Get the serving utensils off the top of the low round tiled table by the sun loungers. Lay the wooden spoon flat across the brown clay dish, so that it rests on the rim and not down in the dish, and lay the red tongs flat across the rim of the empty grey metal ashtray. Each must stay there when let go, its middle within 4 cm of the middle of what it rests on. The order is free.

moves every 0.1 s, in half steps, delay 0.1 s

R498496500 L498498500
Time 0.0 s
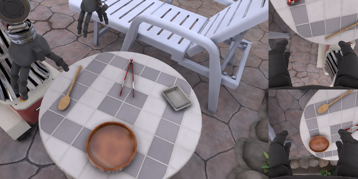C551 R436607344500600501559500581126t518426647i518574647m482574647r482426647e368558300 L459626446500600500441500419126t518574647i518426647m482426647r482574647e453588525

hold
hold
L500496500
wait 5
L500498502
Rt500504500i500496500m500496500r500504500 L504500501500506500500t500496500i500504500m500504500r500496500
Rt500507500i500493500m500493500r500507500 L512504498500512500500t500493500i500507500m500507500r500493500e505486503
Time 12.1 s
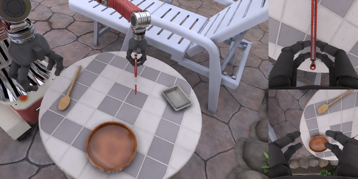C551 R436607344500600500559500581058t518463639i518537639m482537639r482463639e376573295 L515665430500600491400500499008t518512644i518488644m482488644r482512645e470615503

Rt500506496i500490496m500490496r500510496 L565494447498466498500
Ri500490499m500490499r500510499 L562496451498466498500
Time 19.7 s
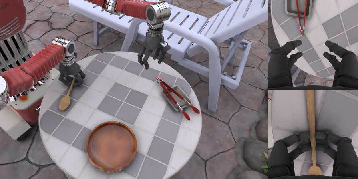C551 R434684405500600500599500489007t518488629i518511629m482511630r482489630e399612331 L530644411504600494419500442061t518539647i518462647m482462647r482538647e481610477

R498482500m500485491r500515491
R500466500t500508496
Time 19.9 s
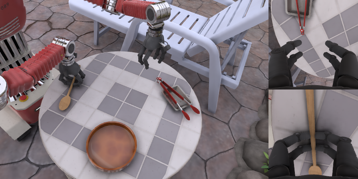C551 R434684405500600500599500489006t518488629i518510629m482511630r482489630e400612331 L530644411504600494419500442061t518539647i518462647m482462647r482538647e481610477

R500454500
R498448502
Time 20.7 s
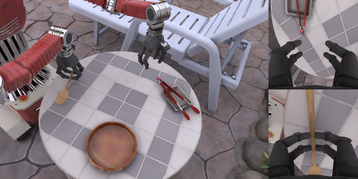C551 R434671404500600500599500489006t518488629i518510629m482511630r482489630e401607330 L530644411504600494419500442061t518539647i518462647m482462647r482538647e481610477

R513484478500494500500
R526478456500488500500e492474471
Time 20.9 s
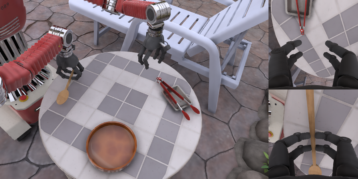C551 R435671403500600500600500491006t518488629i518510629m482511630r482489630e401606329 L530644411504600494419500442061t518539647i518462647m482462647r482538647e481610477

R540474436500480500500e489468461
R550478419500474498500e482468454
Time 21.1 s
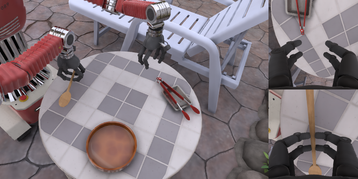C551 R438669398500600500600500496006t518488629i518510629m482511630r482489630e400604327 L530644411504600494419500442061t518539647i518462647m482462647r482538647e481610477

R554484408500468498500e478474455
R554490408500466500500e479478461
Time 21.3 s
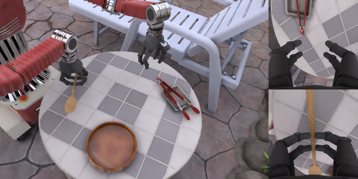C551 R443667389501600500600499506006t518488629i518510629m482511630r482489630e398601322 L530644411504600494419500442061t518539647i518462647m482462647r482538647e481610477

R556494408500464500500e482482468
R553496412500464498500e484486474
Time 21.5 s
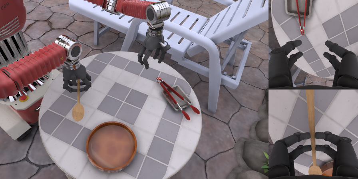C551 R449666379500600501598500518006t518488629i518510629m482511630r482489630e396598318 L530644411504600494419500442061t518539647i518462647m482462647r482538647e481610477

R553496412500464498500e487486478
R553496412500464498500e492488485
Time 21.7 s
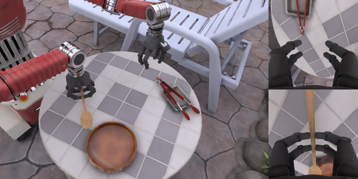C551 R454666370501600501595499531006t518488629i518510629m482511630r482489630e395597315 L530644411504600494419500442061t518539647i518462647m482462647r482538647e481610477

R555496412500462498500e495490491
R554496410500462498500e497490496
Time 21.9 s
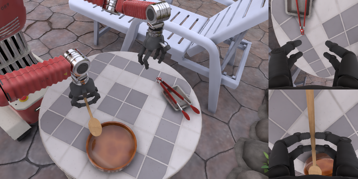C551 R460666361501600501590498543006t518488629i518510629m482511630r482489630e394596313 L530644411504600494419500442061t518539647i518462647m482462647r482538647e481610477

R552498410498464498500
R556498406498466498500
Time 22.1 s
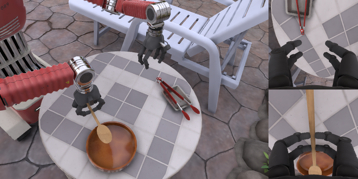C551 R466666352501600502584498554006t518488629i518510629m482511630r482489630e393594313 L530644411504600494419500442061t518539647i518462647m482462647r482538647e481610477

R556500410500468498500
R551504416500474498500
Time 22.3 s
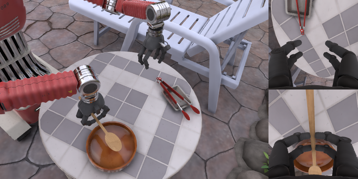C551 R472666342501600502577498564006t518488629i518510629m482511630r482489630e394594314 L530644411504600494419500442061t518539647i518462647m482462647r482538647e480609477

R541510432498480498500
R531514449498488498500
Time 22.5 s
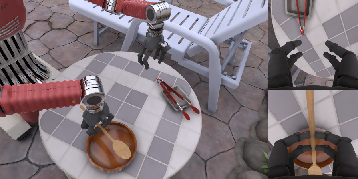C551 R477667334502600502571497570006t518488629i518510629m482511630r482489630e396594316 L530644411504600494419500442061t518539647i518462647m482462647r482538647e480609477

R521518465
R511520480
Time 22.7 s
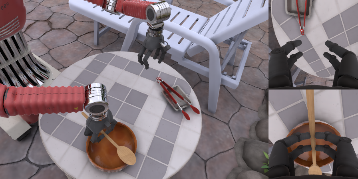C551 R480669329502600502569497573006t518488629i518510629m482511630r482489630e398595319 L530644411504600494419500442061t518539647i518462647m482462647r482538647e480609477

R505518493
R502514498
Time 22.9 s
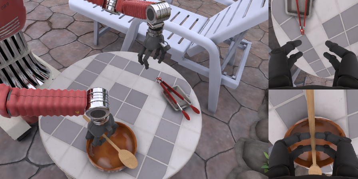C551 R481672327502600502569497573006t518488629i518510629m482511630r482489630e399597321 L530644411504600494419500442061t518539647i518462647m482462647r482538647e480609477

R500506500
hold
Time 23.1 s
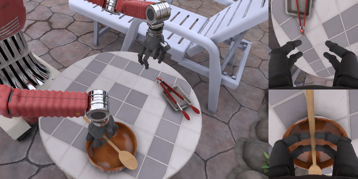C551 R481673327502600502569497573006t518488629i518510629m482511630r482489630e399598322 L530644411504600494419500442061t518539647i518462647m482462647r482538647e480609477

R498498502
hold
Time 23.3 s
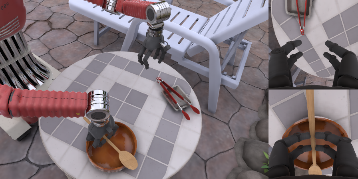C551 R481674327502600502569497573006t518488629i518510629m482511630r482489630e399598322 L530644411504600494419500442061t518539647i518462647m482462647r482538647e480609477

hold
R500496500t500506497i500490495m500488493r500512494
Rt500502499i500496498m500496498r500504498
Rt500499500i500499500m500499500r500501500
